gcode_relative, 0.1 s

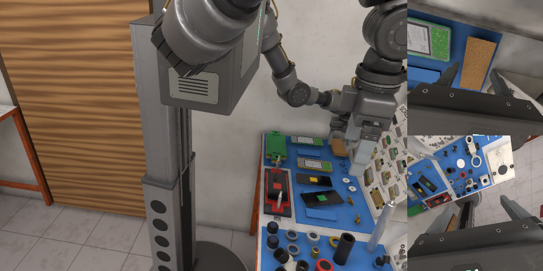R 380 -240 481, 0 0 -100, 0 -100 0, 110. L 485 544 41, 0 0 -100, 99 15 0, 71. Base. Camera 267 -738 775, -28 80 -53, 94 34 1

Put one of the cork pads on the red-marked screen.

T2 G91 G1 X-0.3 Y-0.2 Z-2.5
